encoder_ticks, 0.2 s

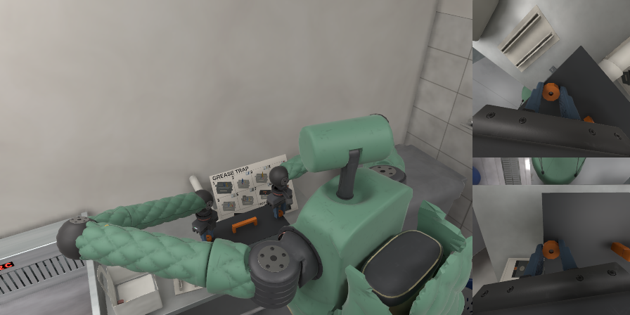R joints 78 59 -101 136 71 -80 82, 506 -211 181, -2 0 -100, 5 100 0, 29. L joints 96 41 -117 123 80 -68 -83, 602 121 185, 0 0 -100, 25 -97 0, 31. Torso joints 832. Base. Camera -332 631 1304, 66 -49 -56, -63 -78 -6
2939,2714,901,3590,2860,1134,2980,29,3140,2517,713,3451,2960,1273,1107,31,832,0,0,2048

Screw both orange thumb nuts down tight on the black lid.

2915,2714,926,3591,2847,1122,3281,0,3151,2511,699,3452,2967,1287,804,0,833,0,0,2048
